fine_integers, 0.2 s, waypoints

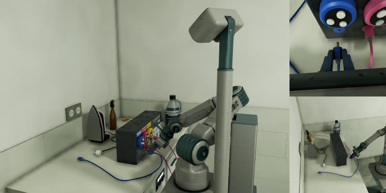R 353 -262 79, 64 3 -77, 5 -100 0, 20. Base. Camera -157 1057 698, 37 -91 -20, -93 -38 -2
35330,-26233,7852,-29389,-667,-10548,2010,0,0,0

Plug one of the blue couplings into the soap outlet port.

36312,-27007,6910,-29459,-271,-10773,0,-12,-1,2
